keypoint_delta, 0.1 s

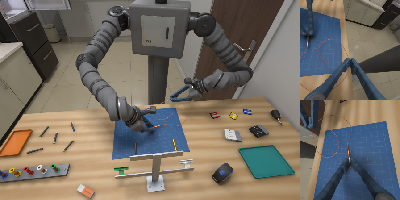R 8 589 425, 47 84 28, 28 17 -95, 5. L 131 546 588, -68 69 27, 13 -24 96, 0. Camera 1462, 0 69 73, 100 -1 0

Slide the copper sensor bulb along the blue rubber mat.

R500500500496498512504502488 L500500500
